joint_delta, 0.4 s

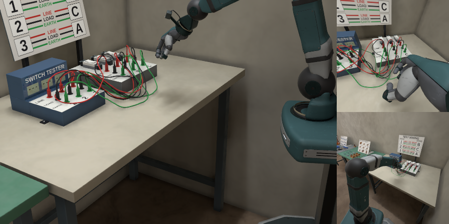R joints 21 9 110 25 57, 590 -168 163, 39 39 -83, 41 -88 -22, 19, tips 17 23 107, 17 71 108, 6 43 74. Torso joints 477. Base. Camera 374 1338 667, 11 -90 -43, -99 -12 -1

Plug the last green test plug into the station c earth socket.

done
